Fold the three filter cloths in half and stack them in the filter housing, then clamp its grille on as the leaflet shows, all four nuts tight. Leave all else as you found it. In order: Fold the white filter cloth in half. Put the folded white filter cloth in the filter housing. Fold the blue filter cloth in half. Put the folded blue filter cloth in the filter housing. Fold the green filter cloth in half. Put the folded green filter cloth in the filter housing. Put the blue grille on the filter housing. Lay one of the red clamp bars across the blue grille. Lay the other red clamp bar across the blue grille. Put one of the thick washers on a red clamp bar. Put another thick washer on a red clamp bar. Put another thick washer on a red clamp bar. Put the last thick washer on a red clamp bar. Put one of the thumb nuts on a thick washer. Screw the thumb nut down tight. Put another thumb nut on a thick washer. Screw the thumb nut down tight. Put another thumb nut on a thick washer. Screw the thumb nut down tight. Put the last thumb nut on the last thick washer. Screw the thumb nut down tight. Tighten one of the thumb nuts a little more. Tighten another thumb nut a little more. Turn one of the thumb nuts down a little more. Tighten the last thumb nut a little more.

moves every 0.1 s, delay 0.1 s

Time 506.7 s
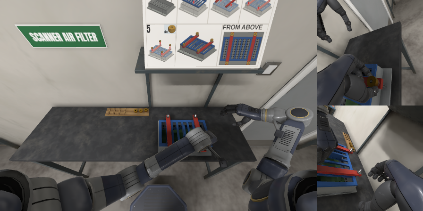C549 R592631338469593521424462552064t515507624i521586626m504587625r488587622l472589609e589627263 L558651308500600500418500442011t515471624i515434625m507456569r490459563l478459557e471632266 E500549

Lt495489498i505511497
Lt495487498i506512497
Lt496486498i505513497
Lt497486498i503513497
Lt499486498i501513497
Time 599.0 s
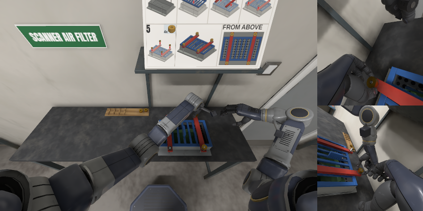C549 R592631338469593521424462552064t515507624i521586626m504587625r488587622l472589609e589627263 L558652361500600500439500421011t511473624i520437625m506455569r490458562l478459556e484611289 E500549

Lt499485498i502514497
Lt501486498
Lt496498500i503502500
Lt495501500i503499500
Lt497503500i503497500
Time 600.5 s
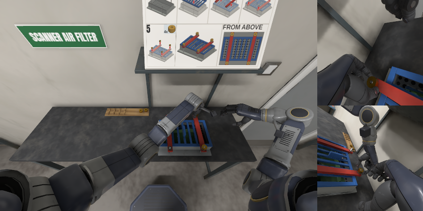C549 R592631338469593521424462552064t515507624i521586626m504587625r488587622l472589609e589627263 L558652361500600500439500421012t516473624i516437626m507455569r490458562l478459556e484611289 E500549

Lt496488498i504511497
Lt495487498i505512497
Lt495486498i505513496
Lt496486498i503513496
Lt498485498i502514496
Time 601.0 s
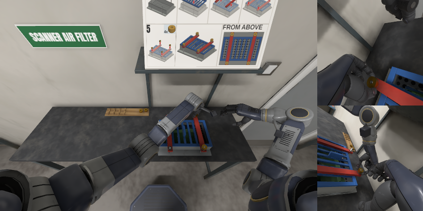C549 R592631338469593521424462552064t515507624i521586626m504587625r488587622l472589609e589627263 L558651361500600500439500421009t508471625i523438626m506455569r490458562l478459556e484611289 E500549

hold
Lt496497500i503503500
Lt496500500i504500500
Lt496502500i504499500
Lt500504500i500496500
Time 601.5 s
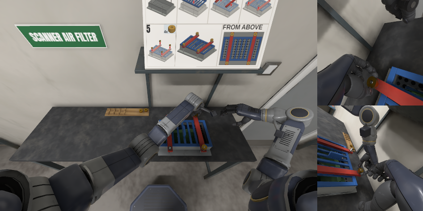C549 R592631338469593521424462552064t515507624i521586626m504587625r488587622l472589609e589627263 L558651361500600500439500421005t500468625i531441626m506455569r490458562l478459556e484611289 E500549

Lt507507500i493493500
Lt514508500i487493500
Lt516506500i486495500
Lt511501499i491500499
Lt505494499i497506499
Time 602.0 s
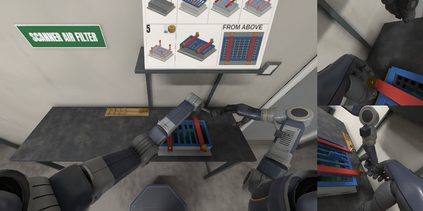C549 R592631338469593521424462552064t515507624i521586626m504587625r488587622l472589609e589627263 L558652361500600500439500421018t515477625i517433626m506455569r490458562l478459556e484611289 E500549

Lt501488498i500512498
Lt500488498i501512498
Lt497489498
Li503511497
Lt496489497i504511496
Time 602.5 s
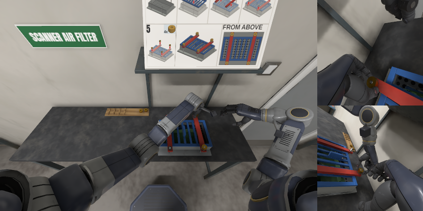C549 R592631338469593521424462552064t515507624i521586626m504587625r488587622l472589609e589627263 L558651361500600500439500421012t516473624i515437626m507455569r490458562l478459556e484611289 E500549

Lt495488497i505512496
Lt495487498i505512497
Lt495486498i504513497
Lt497485498i502513497
Lt499485498i500513497
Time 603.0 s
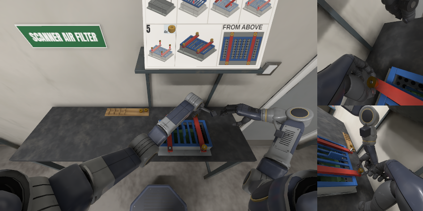C549 R592631338469593521424462552064t515507624i521586626m504587625r488587622l472589609e589627263 L558651361500600500439500421008t507471625i525439626m506455569r490458562l478459556e484611289 E500549

Li499513496
Lt496499499i504502499
Lt495502499i505499499
Lt497503500i502497500
Lt504506500i496494500
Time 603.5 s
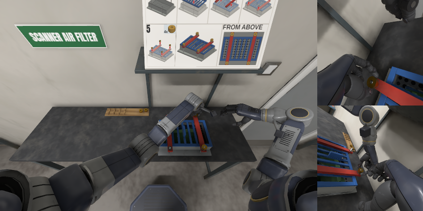C549 R592631338469593521424462552064t515507624i521586626m504587625r488587622l472589609e589627263 L558652361500600500439500421006t499469624i532440625m506455569r490458562l478459556e484611289 E500549

Lt512508500i489492500
Lt516507500i485494500
Lt513503500i489498500
Lt507497499i495504499
Lt502490499i499510499
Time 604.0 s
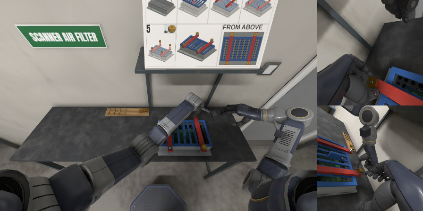C549 R592631338469593521424462552064t515507624i521586626m504587625r488587622l472589609e589627263 L558652361500600500439500421016t517476624i516434625m507455569r490458562l478459556e484611289 E500549

Lt501487498i501513498
Lt498489498
Lt497489498i502511497
Lt497489498i503511497
Lt496488497i504511496
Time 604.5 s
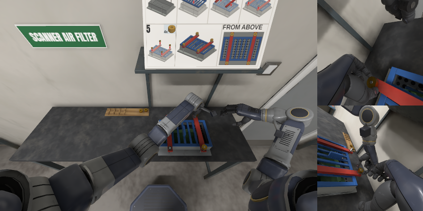C549 R592631338469593521424462552064t515507624i521586626m504587625r488587622l472589609e589627263 L558651361500600500439500421012t515473624i516437626m507455569r490458562l478459556e484611289 E500549

Lt495487497i505512496
Lt495486498i505513497
Lt496485498i504513497
Lt498485498i502514497
hold
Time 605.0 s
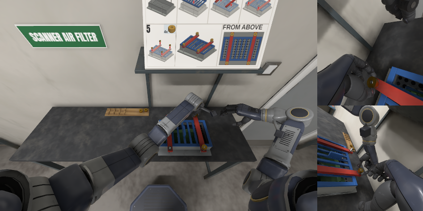C549 R592631338469593521424462552064t515507624i521586626m504587625r488587622l472589609e589627263 L558651361500600500439500421006t504469624i527440626m506455569r490458562l478459556e484611289 E500549

Lt497498500i503503500
Lt496501500i504499499
Lt496502500i503498499
Lt501505500i499495500
Lt508507500i491493500
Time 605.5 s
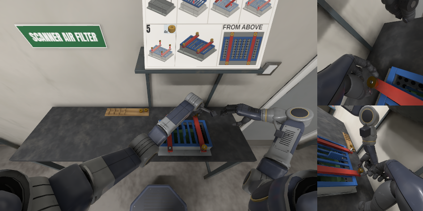C549 R592631338469593521424462552064t515507624i521586626m504587625r488587622l472589609e589627263 L558652361500600500439500421008t499470624i531439625m506455569r490458562l478459556e484611289 E500549

Lt515508500i486493500
Lt515505500i486495500
Lt509499499i492501499
Lt504492499i498508499
Lt501488498i501513498
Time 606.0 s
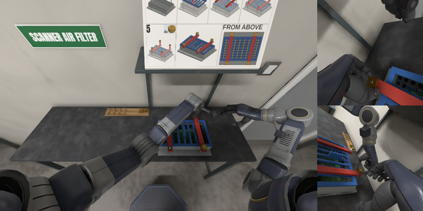C549 R592631338469593521424462552064t515507624i521586626m504587625r488587622l472589609e589627263 L558652361500600500439500421016t516475624i515434625m507455569r490458562l478459556e484611289 E500549

Lt498489498i502512498
hold
Lt497489498
Lt497489498i504511497
Lt495488498i505512497
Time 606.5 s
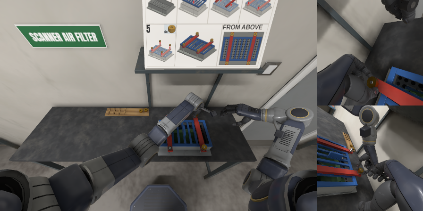C549 R592631338469593521424462552064t515507624i521586626m504587625r488587622l472589609e589627263 L558651361500600500439500421012t514473625i517437626m507455569r490458562l478459556e484611289 E500549

Lt495487497i505513496
Lt496486497i504513496
Lt498485498i503514497
Lt499485498
Lt496496500i503503500
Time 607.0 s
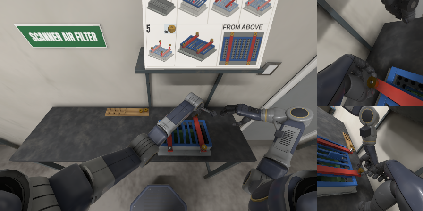C549 R592631338469593521424462552064t515507624i521586626m504587625r488587622l472589609e589627263 L558651361500600500439500421005t504469624i528441626m506455569r490458562l478459556e484611289 E500549

Lt496499500i503500499
Lt496502500i504499499
L499500499t499504500i501497500
Lt505507500i494494500
Lt513508500i488492500
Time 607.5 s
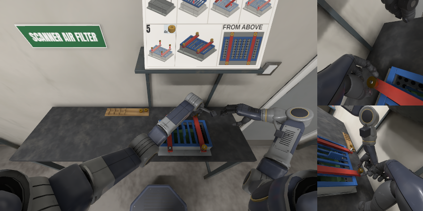C549 R592631338469593521424462552064t515507624i521586626m504587625r488587622l472589609e589627263 L558652361500600500439500421008t500470624i531439626m506455569r490458562l478459556e484611289 E500549

Lt516506500i485494500
Lt512502500i490499500
Lt506495499i496505499
Lt502489498i500511498
Lt500487498i501513498
